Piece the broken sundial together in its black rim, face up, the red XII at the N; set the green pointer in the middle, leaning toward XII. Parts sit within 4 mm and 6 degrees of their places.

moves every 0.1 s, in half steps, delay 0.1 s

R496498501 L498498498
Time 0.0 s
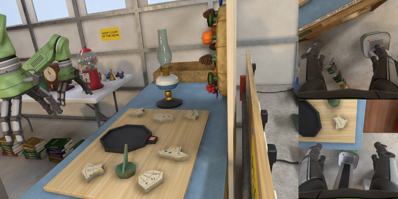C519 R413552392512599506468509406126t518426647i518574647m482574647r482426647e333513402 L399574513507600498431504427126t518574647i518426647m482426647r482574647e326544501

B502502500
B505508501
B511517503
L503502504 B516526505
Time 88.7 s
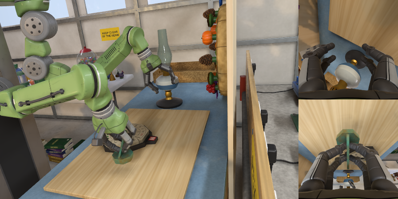C519 R466581404514591539406500534000t518492646i518508646m482507646r482491646e383533400 L506569501542591502410542506067t518542647i518458646m482458646r482542647e412550498

R492498556503560500500
R494498555502560499500
R495498556500560500500
R494498558501562502500
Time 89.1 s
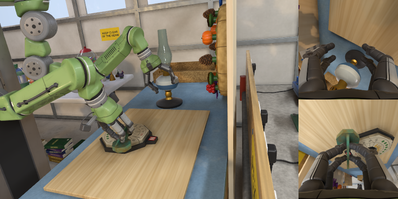C519 R466580416530591529430501571000t518492646i518508646m482507646r482491646e373542409 L506569501542591502410542506067t518542647i518458646m482458646r482542647e412550498

R494498558503562500500
R495498556502560499500
R495498556500560500500
R494498558500560500500
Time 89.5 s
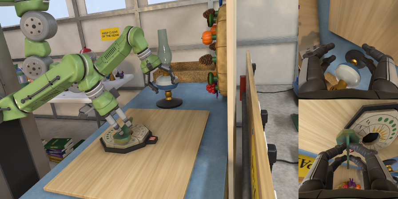C519 R465580428540591513469500595000t518492646i518508646m482507646r482491646e367547417 L506569501542591502410542506067t518542647i518458646m482458646r482542647e412550498

R496498558502560499500
R497498555502558499500
R497502549502552499500
R495506541500544500500
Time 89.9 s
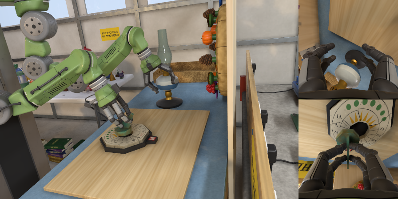C519 R465580440542590494513500599000t518492646i518508646m482507646r482491646e368547425 L506569501542591502410542506067t518542647i518458646m482458646r482542647e412550498

R495508525501528502500
R496510511501512502500
R497510503502504499500
R497504500
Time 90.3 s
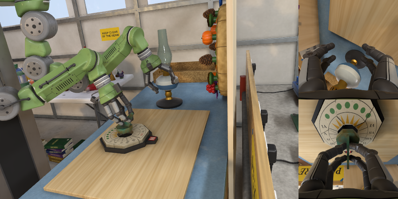C519 R465582446539591485535500594000t518492646i518508646m482507646r482491646e370546430 L506569502542591502410542506067t518542647i518458646m482458646r482542647e412550498

R497498500500500500500
Re503492503
R497498500i500477488
hold
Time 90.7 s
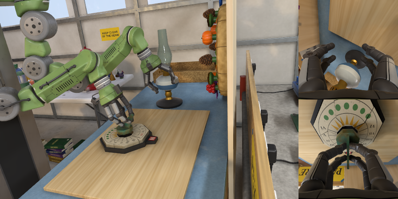C519 R465583446539591485536500593000t518492646i518508646m482507646r482491646e370546430 L506569501542591502410542506067t518542647i518458646m482458646r482542647e412550498

hold
hold
R497498500500498500500
R497502500501494502500
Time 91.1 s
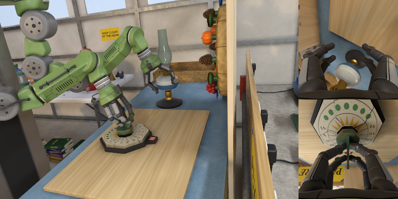C519 R465583446539591485536500593000t518492646i518508646m482507646r482491646e370546430 L506569501542591502410542506067t518542647i518458646m482458646r482542647e412550498

R497506500501492502500
R497508500
R497508500
R496508498
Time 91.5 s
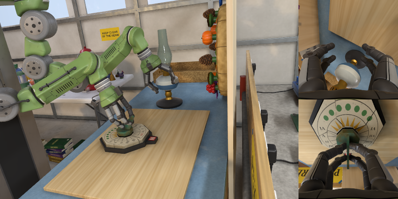C519 R465585446539591487532500595000t518492646i518508646m482507646r482491646e370547429 L506569501542591502410542506067t518542647i518458646m482458646r482542647e412550498

R494508500
R496508501
R497506500
R497506500
